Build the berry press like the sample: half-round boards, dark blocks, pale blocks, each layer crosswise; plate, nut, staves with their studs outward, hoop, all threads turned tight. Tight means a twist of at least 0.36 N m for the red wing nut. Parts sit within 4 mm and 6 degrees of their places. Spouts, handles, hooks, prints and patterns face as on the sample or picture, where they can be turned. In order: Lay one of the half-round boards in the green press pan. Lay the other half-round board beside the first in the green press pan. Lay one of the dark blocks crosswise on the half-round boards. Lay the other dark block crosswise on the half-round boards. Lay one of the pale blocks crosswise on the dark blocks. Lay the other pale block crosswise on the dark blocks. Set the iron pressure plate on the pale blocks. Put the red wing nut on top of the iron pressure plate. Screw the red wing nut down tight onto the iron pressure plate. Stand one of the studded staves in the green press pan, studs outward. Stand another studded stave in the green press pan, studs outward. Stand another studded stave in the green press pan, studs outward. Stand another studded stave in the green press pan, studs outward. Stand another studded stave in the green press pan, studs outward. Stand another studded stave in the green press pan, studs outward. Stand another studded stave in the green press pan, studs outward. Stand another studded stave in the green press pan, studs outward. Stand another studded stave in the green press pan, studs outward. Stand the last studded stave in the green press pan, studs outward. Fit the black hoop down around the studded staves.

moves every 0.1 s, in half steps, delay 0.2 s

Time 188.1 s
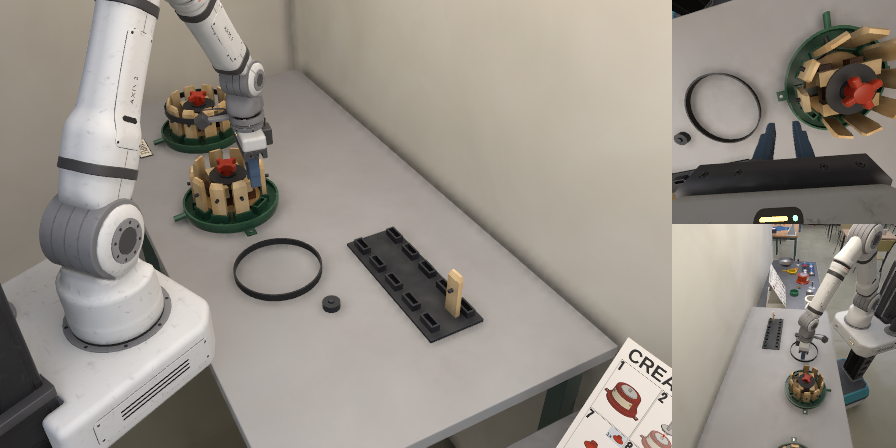C536 R457695544500600501472499596024e433564492

R598502430500540500500
R595502430500540500500
R597502432498540499500
R597502432498540499500
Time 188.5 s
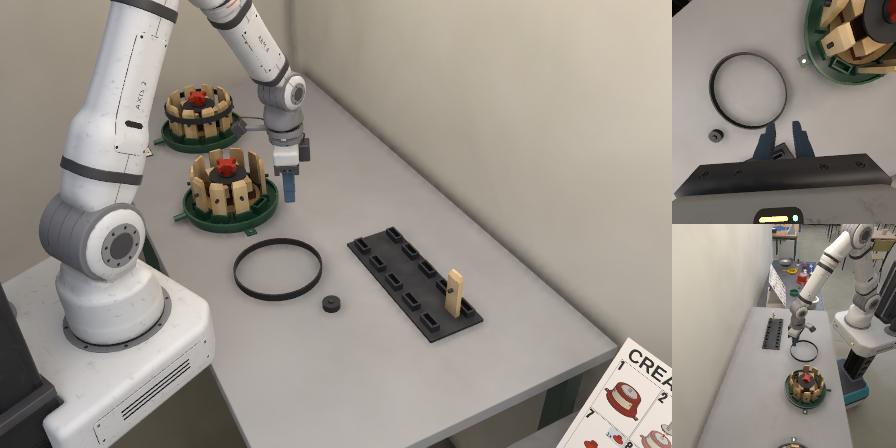C536 R476695530500600501500499600024e443563484

R598500430498540499500
R596500429500540500500
R595502430501540498500
R597502432499540497500
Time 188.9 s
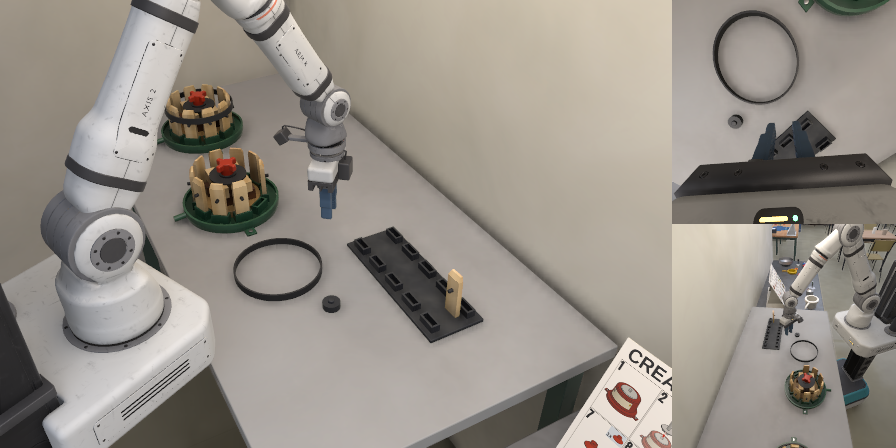C536 R496695515500600500528500596024e453564478

R598502430498540499500
R598502430498540499500
R597502432500540500500
R595500430500540500500
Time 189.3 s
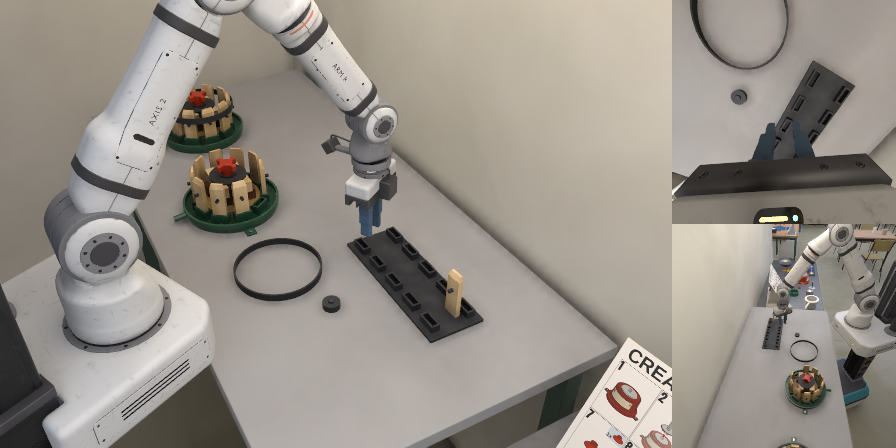C536 R515696501500600500554500584024e463567471

R595500430499540497500
R594502432499540497500
R585502438498536499500
R571502449500530500500
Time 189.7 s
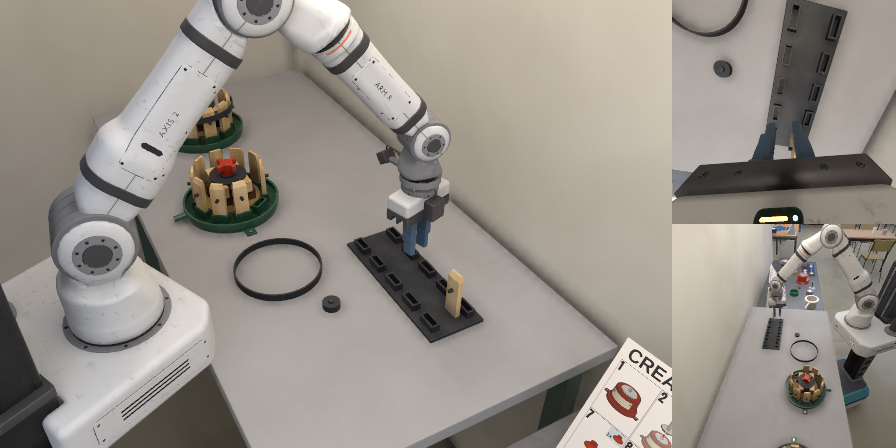C536 R533696489500600500573500568024e473572464

R541500469
hold
R500498500498500499500
hold
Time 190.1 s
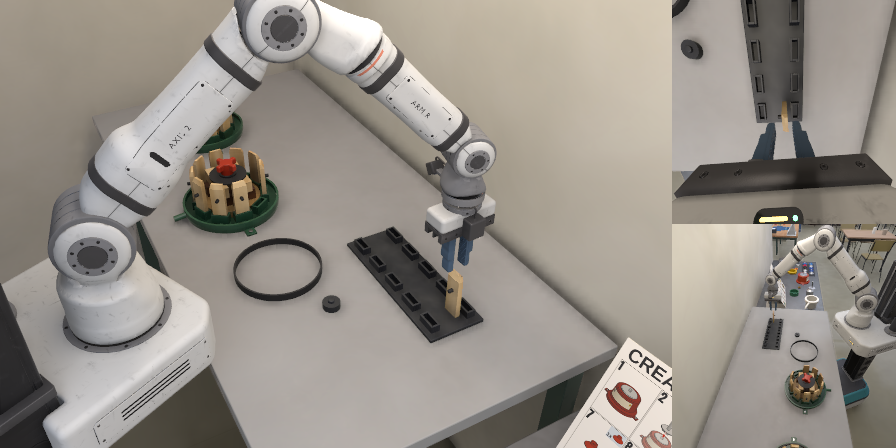C536 R549696476500600500587500549024e481578459

hold
R500522500
R500542500
R501552498500502500500
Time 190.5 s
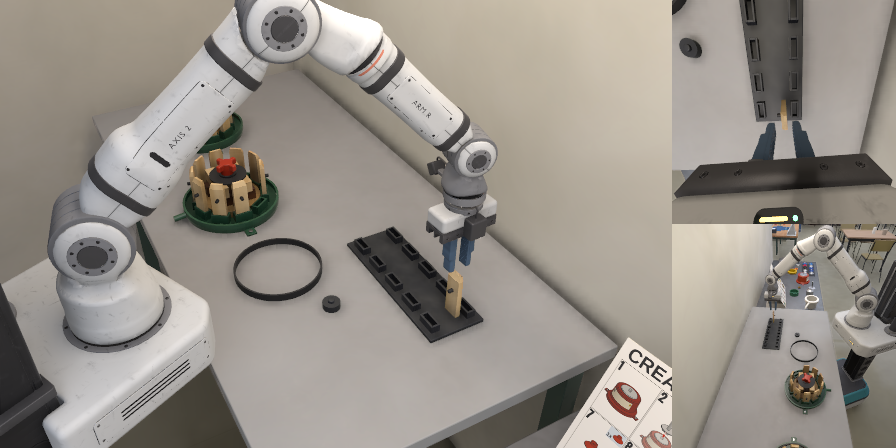C536 R549696476501600500587500549024e481578459

R503540499
R498522499
hold
hold
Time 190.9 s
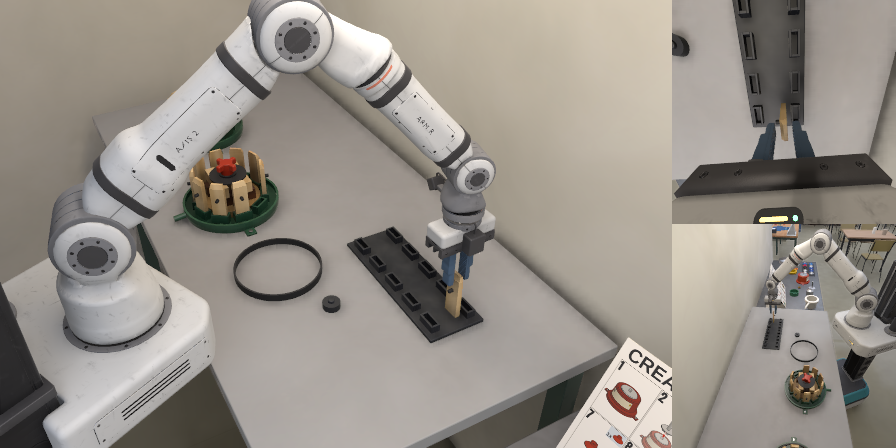C536 R550705476501600500588500548024e485582460

R500500500500500500477
hold
hold
R500500500
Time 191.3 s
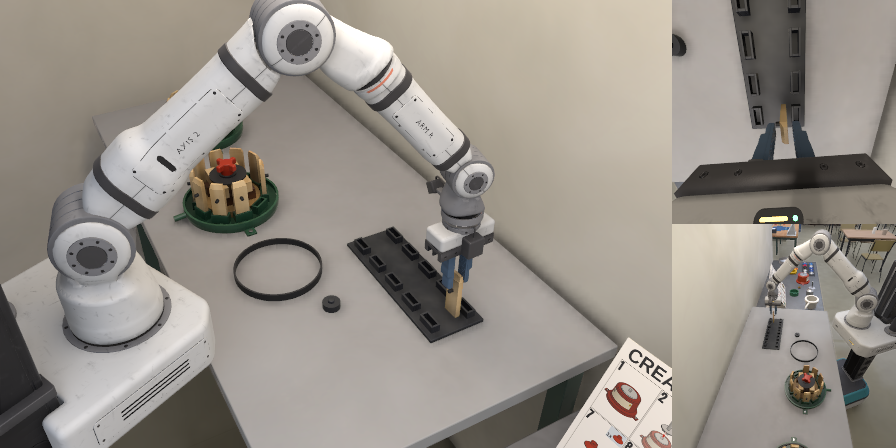C536 R550706476501600500588499548022e485583460

hold
hold
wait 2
R500472500
R495448504500498500500
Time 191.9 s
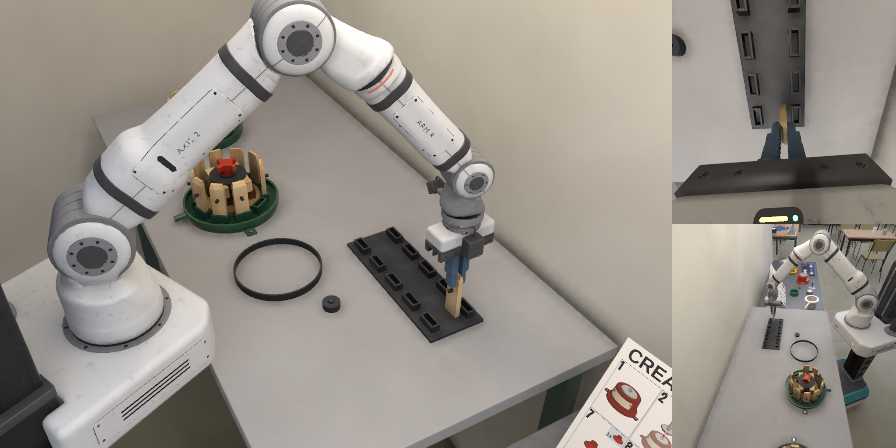C536 R550706476501600500588499548009e485583460

R476442523501484498500
R451458542500472500500
R437472557500462500500
R432482561499460502500
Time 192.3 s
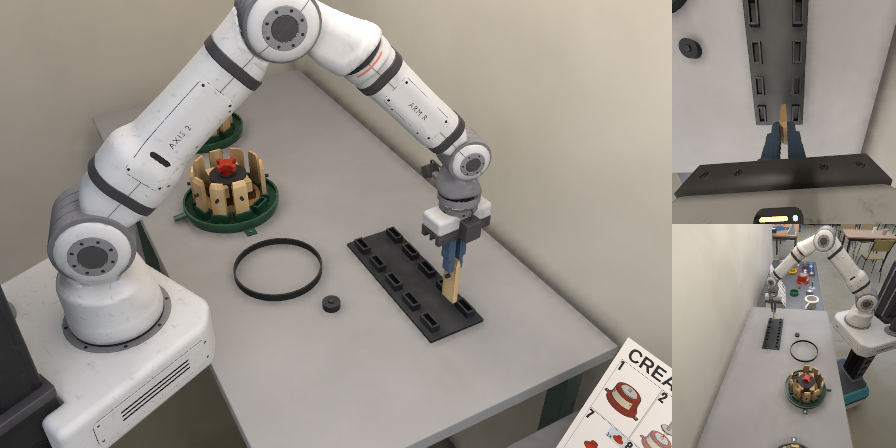C536 R547697479501600500584499554009e481578460

R430486560500458500500
R430490560502458501500
R429490561502458501500
R429490561499460502500
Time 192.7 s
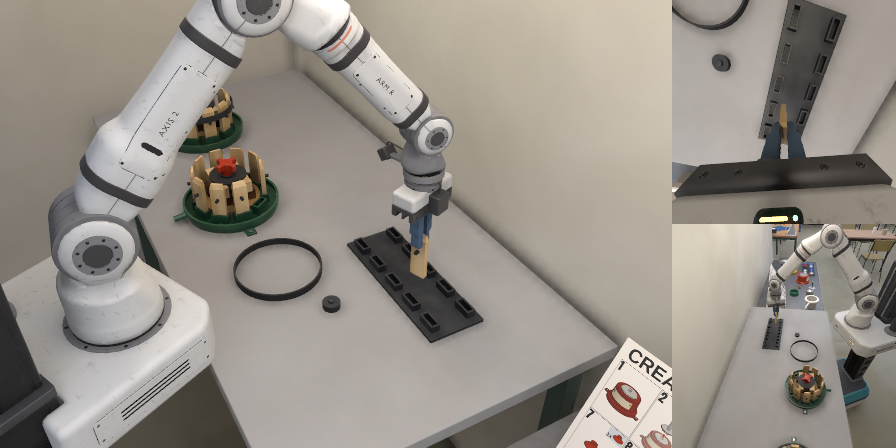C536 R533694491502600500566499575009e472572466

R429490561500460500500
R431488563500458500500
R430490560502458501500
R430490560502458501500
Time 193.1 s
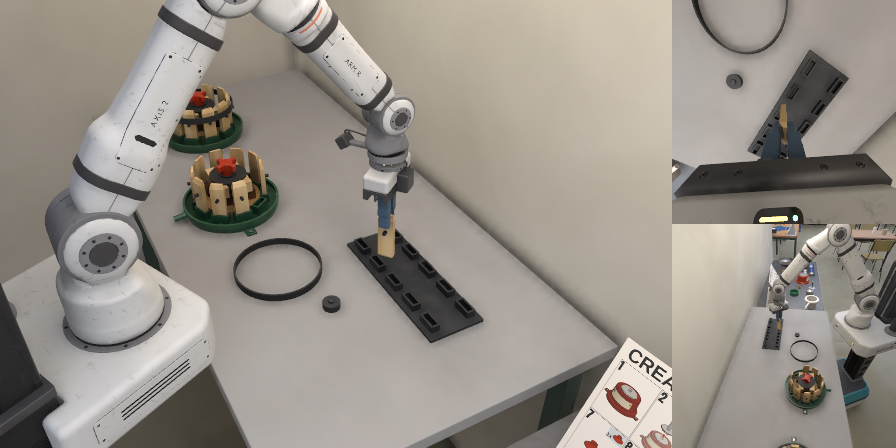C536 R518692504501600500541499591009e463567471

R429490561500460500500
R429490561500460500500
R429490561499460502500
R432490561501458503500
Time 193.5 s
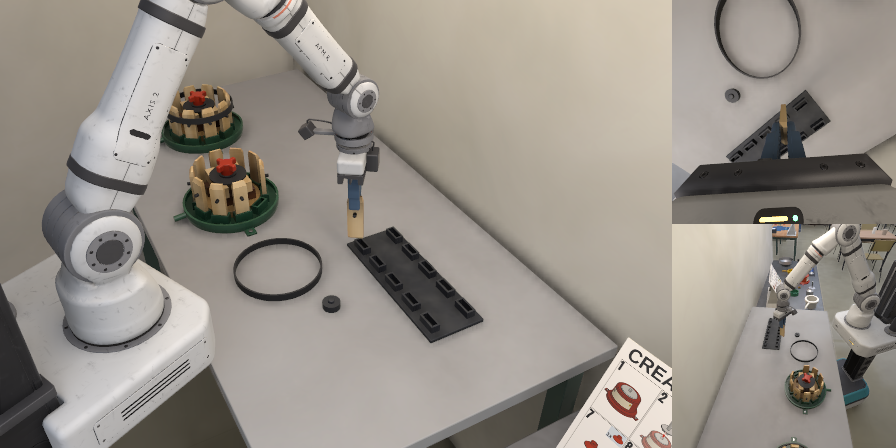C536 R506690515501600500517499599009e455564476

R431490563502458501500
R429490561500458500500
R429490561500460500500
R430490560500460500500
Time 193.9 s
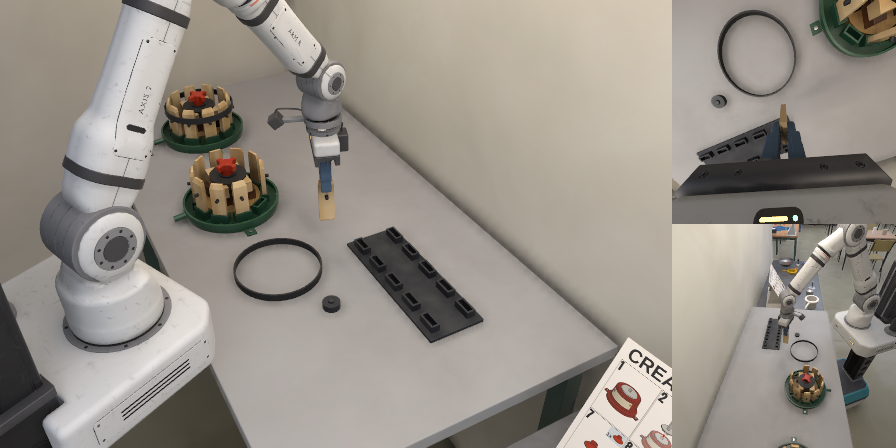C536 R492688527501600501487500599009e447563481

R430490560502458501500
R429490561502458501500
R431492563500458500500
R431492563500460500500
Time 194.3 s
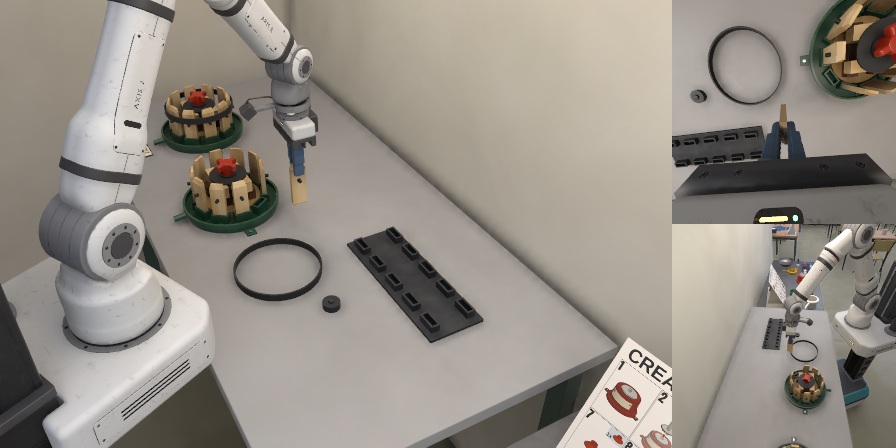C536 R477686540501600500459500591009e440563485

R429494561499460502500
R430496560502460501500
R441514550502458501500
R455534540502458501500
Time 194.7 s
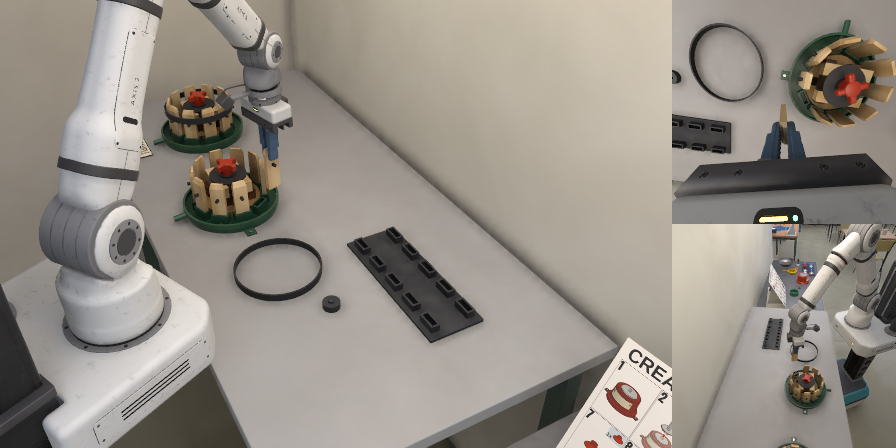C536 R461685554501600500432500573009e434564491

R474556521499462502500
R490562508500468500500
R500544500500480500500
hold
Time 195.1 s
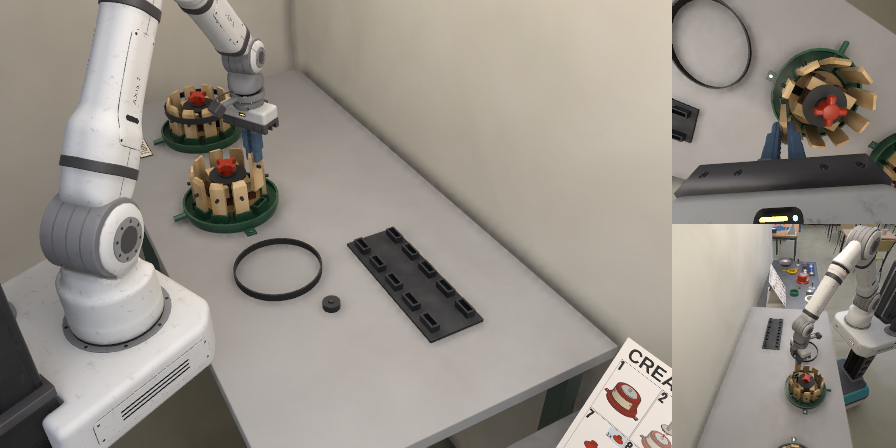C536 R453693561500600500414500551009e431568498

R500500500
hold
hold
hold
R498514499
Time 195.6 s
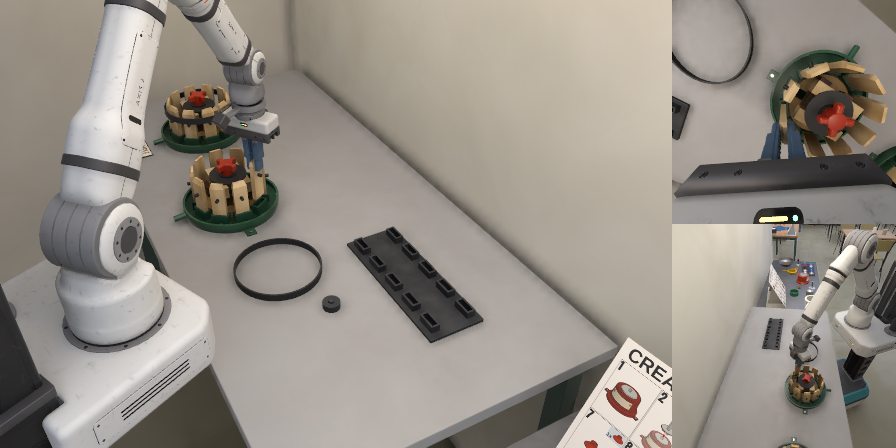C536 R453696561500600500411500546009e432570502

R498530499
R500538500
R500534500
R501526498
R499516497501500498510
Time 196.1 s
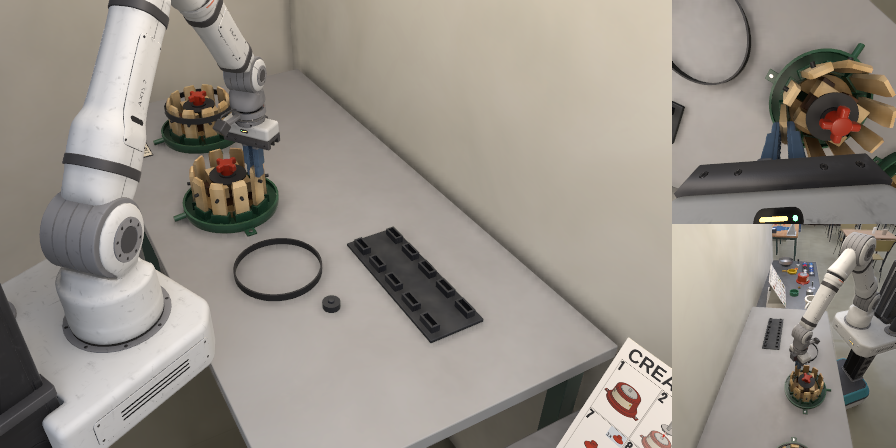C536 R453701561500600500411500546009e433573504

R500508500501500498509
R500504500500500500500
hold
hold
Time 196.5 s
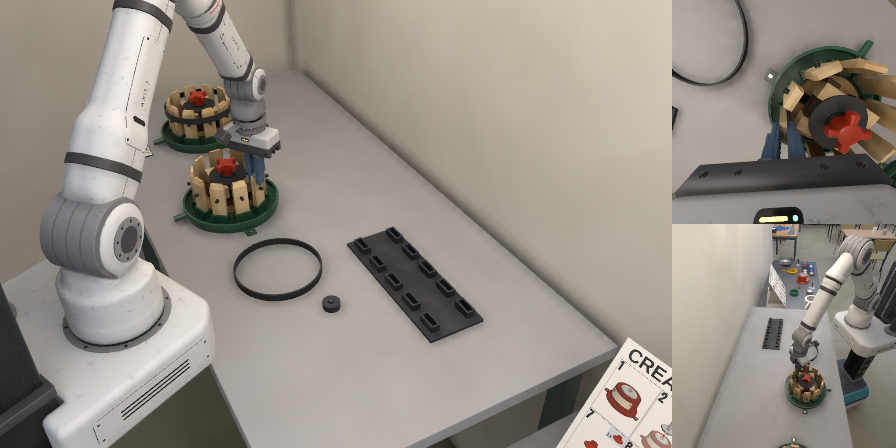C536 R453705561501600501411500546009e434574506

hold
hold
hold
R500474500
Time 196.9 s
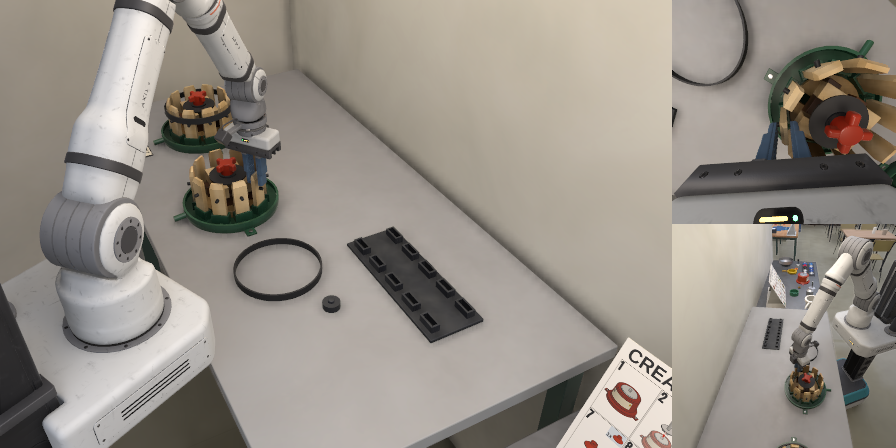C536 R453705561500600501411500546018e434575506

R499450494500502500503
R497446467500510500500
R497464434500518500500
R498488411500526500500
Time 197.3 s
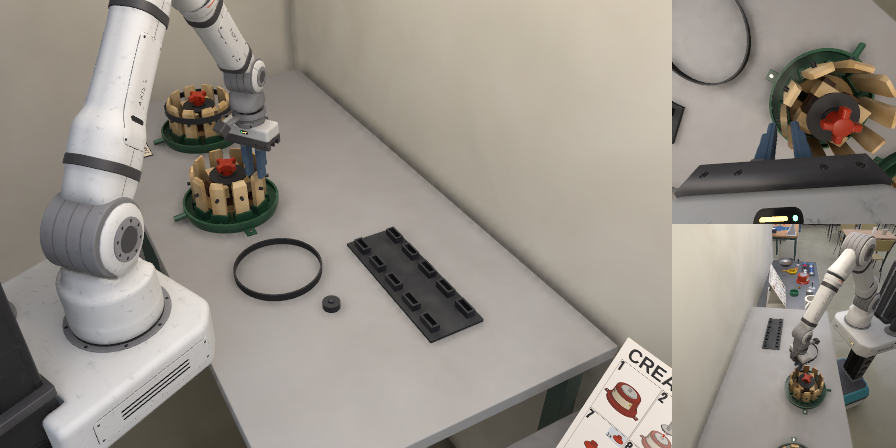C536 R453699560500600501412500547021e433572504

R498506401500528500500
R496526400500528500500
R496542407500526500500
R496564426500522500500
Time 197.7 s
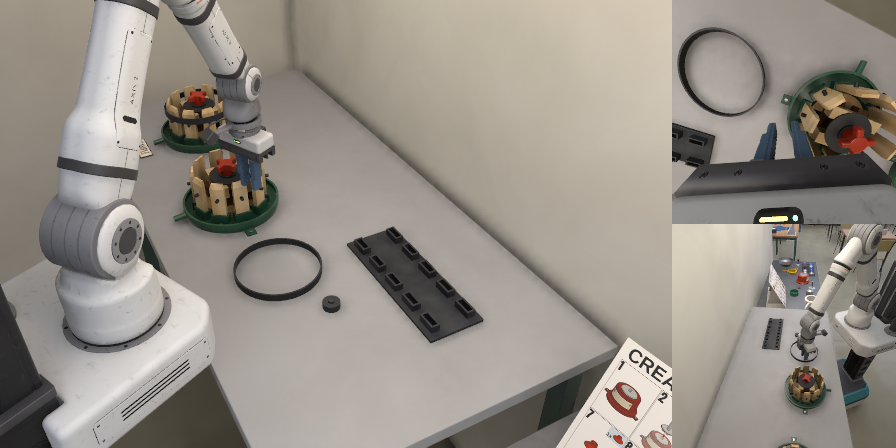C536 R453697545501600501420500560021e432564493

R499580447497516501500
R499582468497510501500
R500568486
R499540494
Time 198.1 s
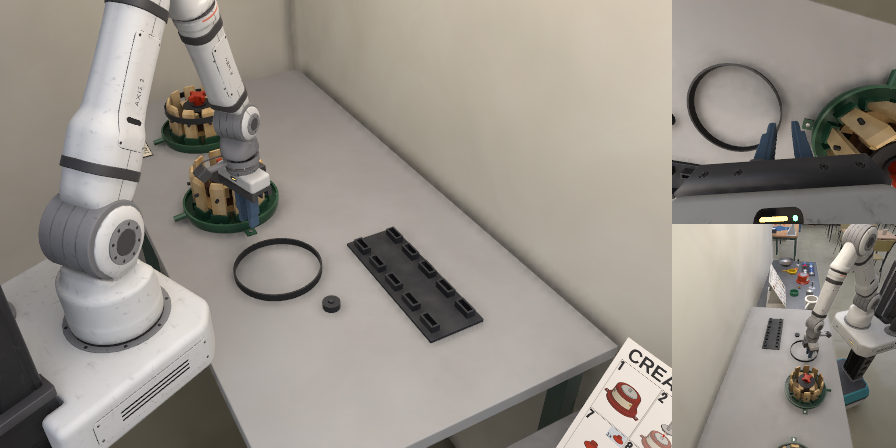C536 R452711529500600500431500572021e436566494

hold
hold
hold
hold
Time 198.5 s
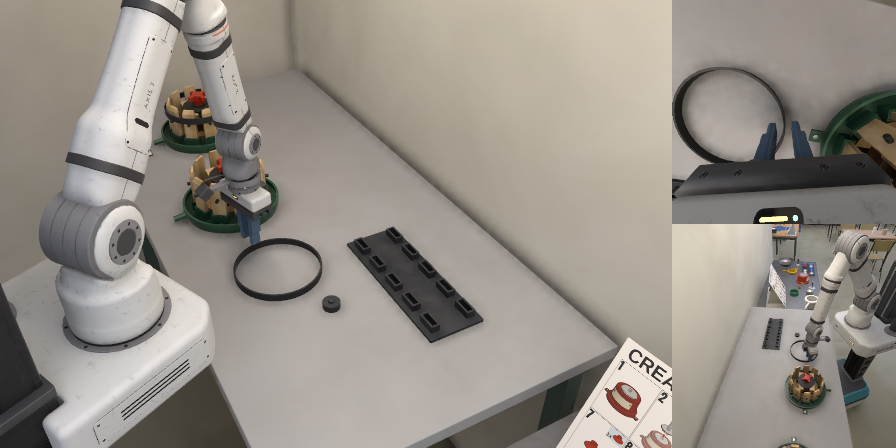C536 R452719527500600500432500573021e439572501

R498516499
R498530499
R498536499
R500528500
R498516499
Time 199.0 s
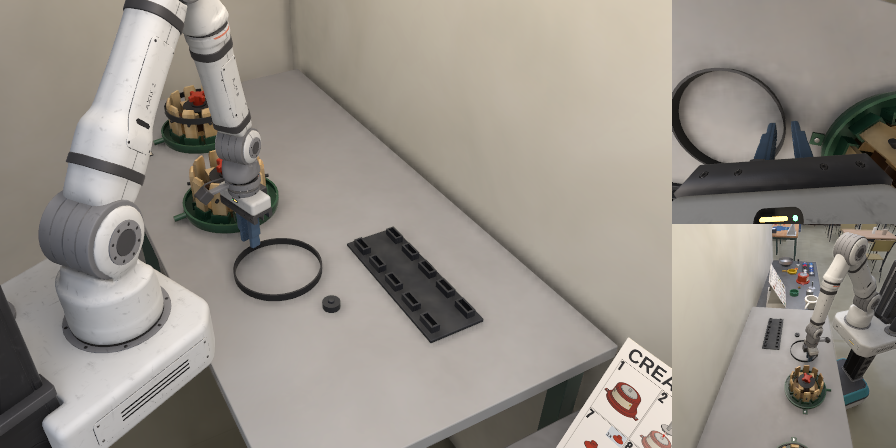C536 R452721527500600500432500573021e440574503

hold
hold
R501498498500500500480
hold
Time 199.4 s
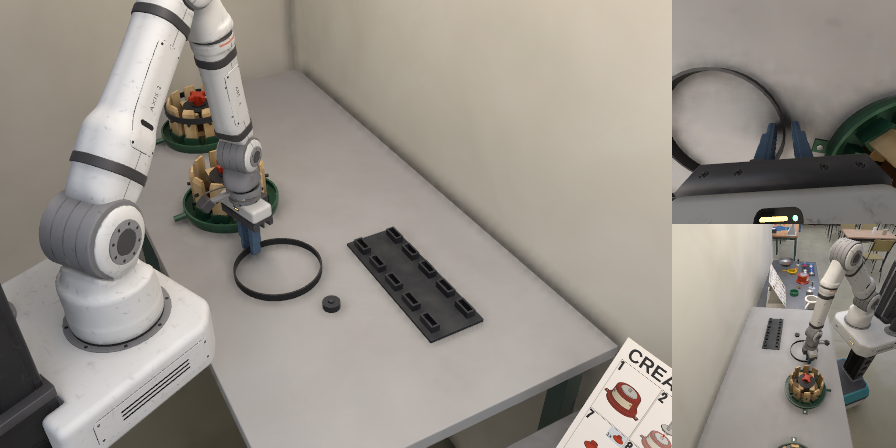C536 R452725527500600500432500573021e441577506

R500500500
hold
hold
hold
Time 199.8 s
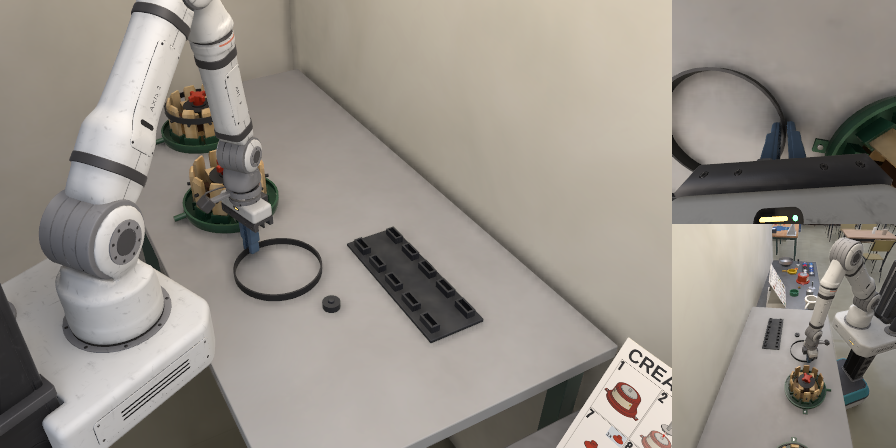C536 R452725527500600500432500573005e441577506

hold
hold
R500476500
R500450500
R497416505501498498500
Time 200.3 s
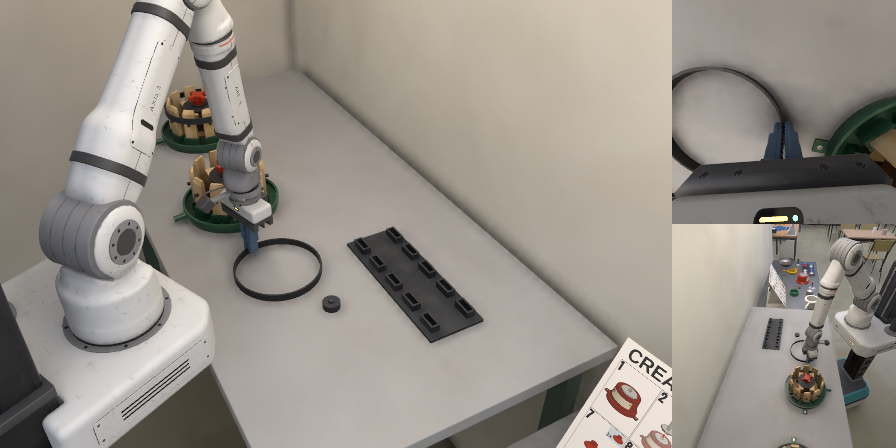C536 R452725527500600500432500573003e441577506

R489398514500494500500
R476394530500488500500
R465404544500482500500
R452424559498476499500
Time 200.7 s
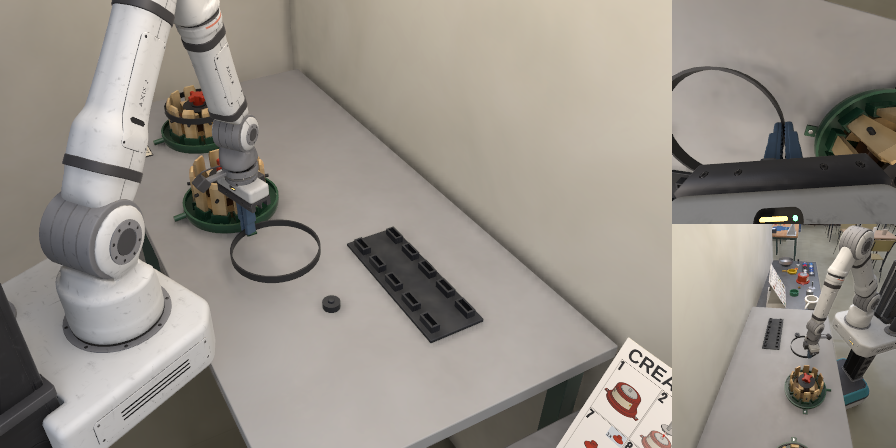C536 R451714528500600501431500572003e436567496

R443442573498470499500
R435462582500466500500
R432476587500466500500
R429488588500466500500
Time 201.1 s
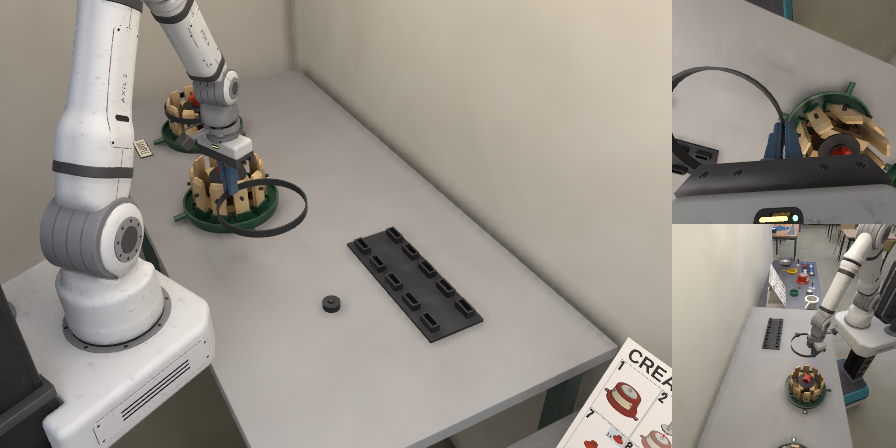C536 R442695540501600501420500560003e425560489

R429494588500464500500
R429498588500464500500
R431502584500464500500
R442516572500470500500
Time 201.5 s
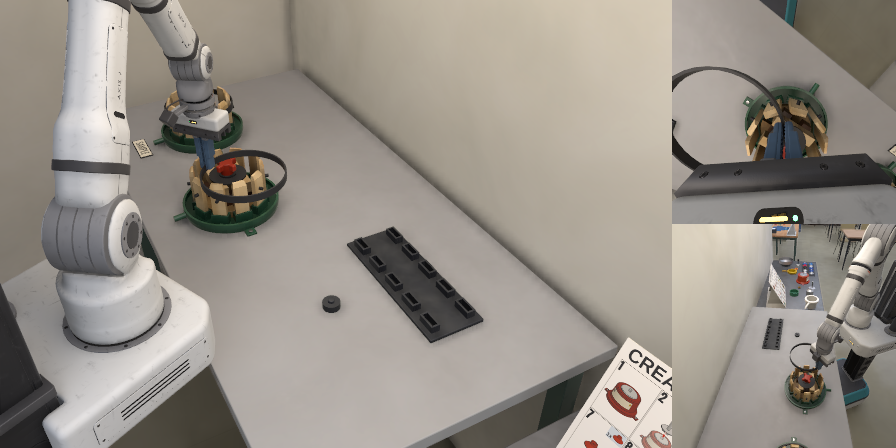C536 R428691557500600501408500538003e419564496

R455526554500478500500
R476520530500488500500
hold
hold
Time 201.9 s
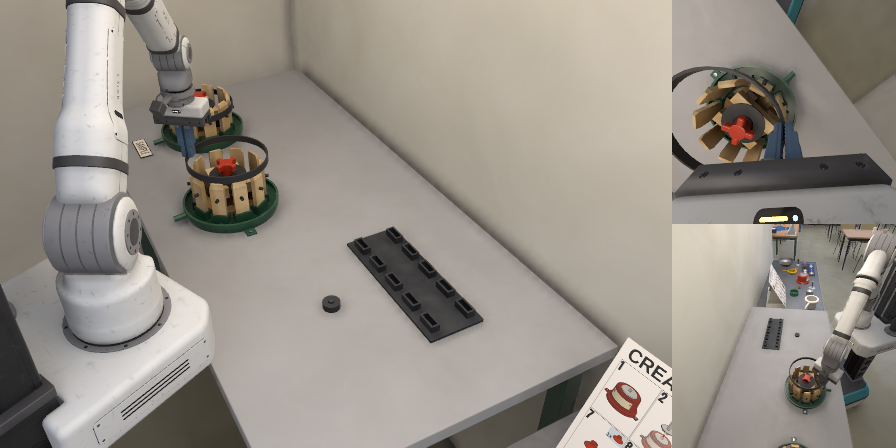C536 R415694572500600500402500518003e413571506

hold
R501516498499500497500
R501532498500500496500
R499538497
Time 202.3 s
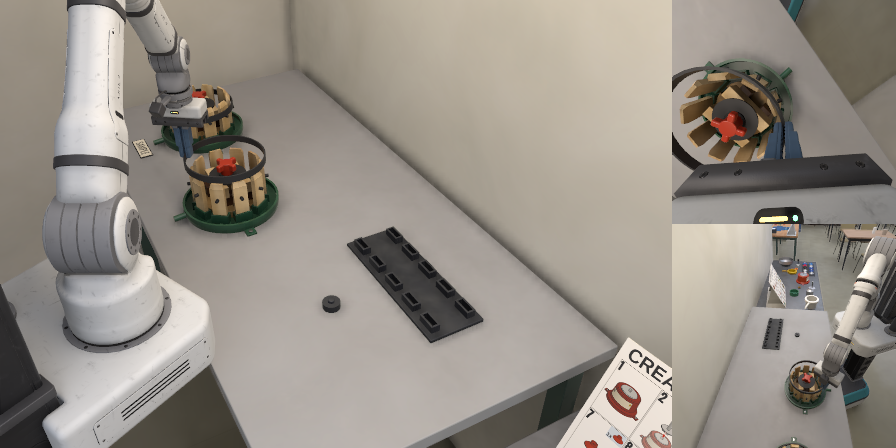C536 R414695574500600500401500516003e413572507

R500530500
R501528498
R500526500
R501520498
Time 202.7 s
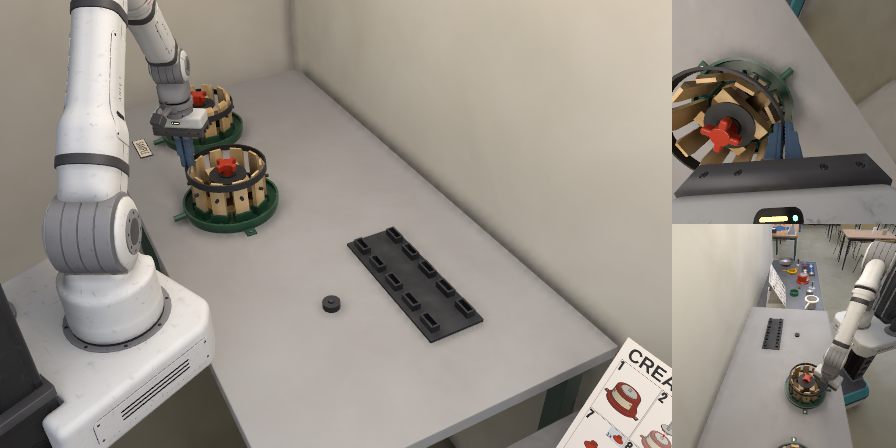C536 R414702573501600500401501516003e412575511

R500512500
R500506500
hold
hold
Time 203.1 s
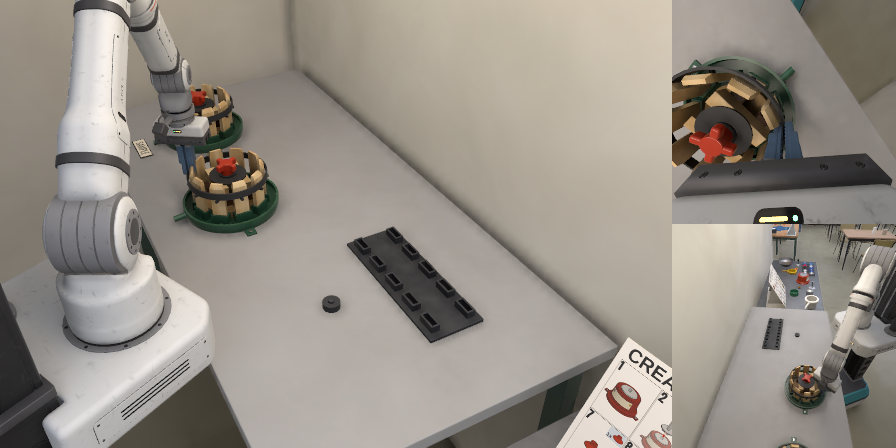C536 R414706573501600501401501516003e412577513

hold
R501500498501500498510
R501500498500500500505
hold
hold
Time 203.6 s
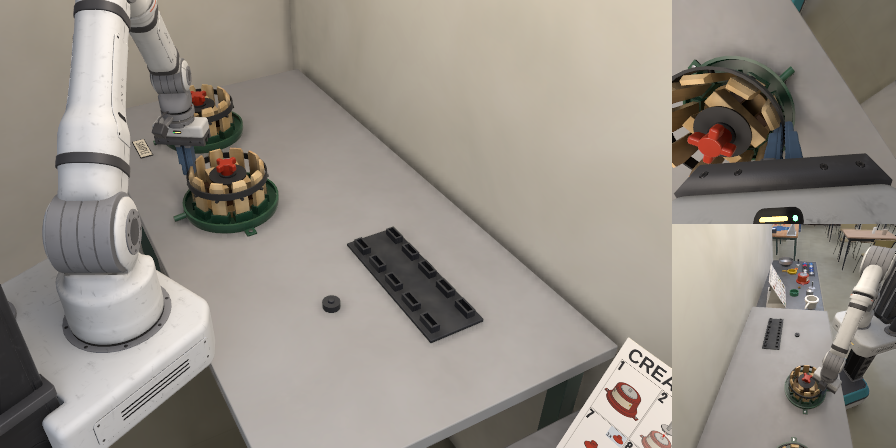C536 R414706574502600500401501516003e412578513

hold
hold
hold
R497492501
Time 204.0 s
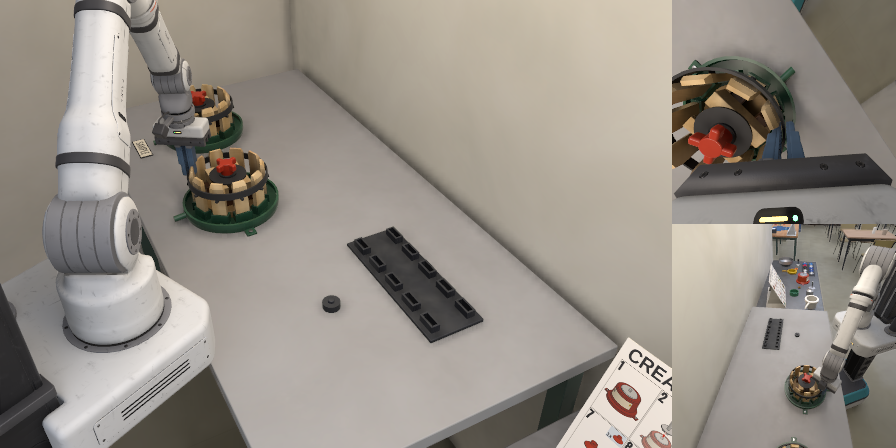C536 R414706573501600500401501516007e412578513

R497482501
R499472502
R500470500
R500456500
